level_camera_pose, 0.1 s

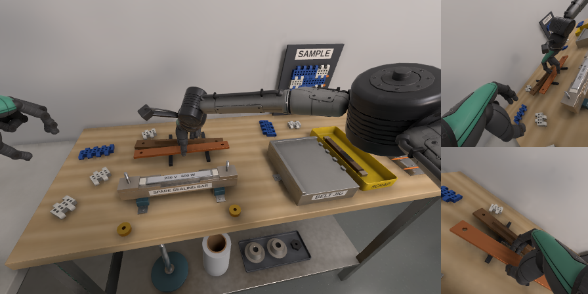R -105 398 485, -9 100 -3, -20 1 98, 26, tips 15 26 124, 24 67 125, 6 67 125, -10 42 56, -20 38 54. L -360 253 321, 11 94 33, -30 35 -89, 50, tips 15 -14 124, 24 -79 125, 6 -80 126, -10 -40 66, -21 -39 59. Base. Head -12 31. Camera 1301, 2 63 78, 100 -3 0
R474600371491600497480501598026t500500500i500500500m500500500r500500500l500500500 L410563330511594533470535411050t500500500i500500500m500500500r500500500l500500500 B500500500 E500500

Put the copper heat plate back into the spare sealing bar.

R474596369491600497480501598011t504536485i498482494m499481492r500500499l501500500
